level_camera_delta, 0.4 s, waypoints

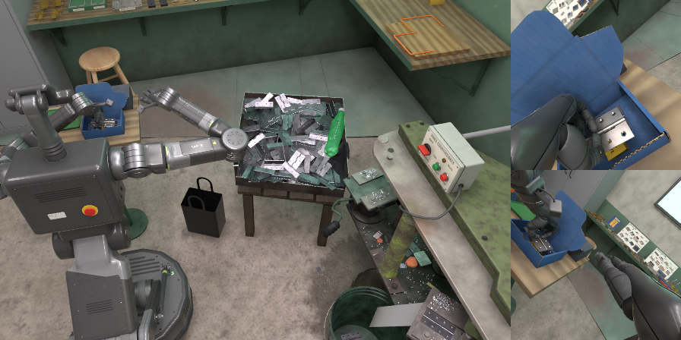R -431 1050 1271, -14 97 22, -50 -26 83, 29, tips 56 104 74, 27 143 97, 5 153 102, -17 142 102, -40 122 85. L -711 1156 1333, -1 100 1, 17 1 -99, 0, tips 17 -36 106, 19 -54 108, 6 -45 63, -10 -43 56, -22 -42 51. Base. Camera 2017, -2 74 67, 100 2 0

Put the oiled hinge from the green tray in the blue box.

R500500500500500500501t499500500m500500500r500503496l500499501 L504524501500500500500t501492496i501508496m500500500r500500500l501501500 B500500500
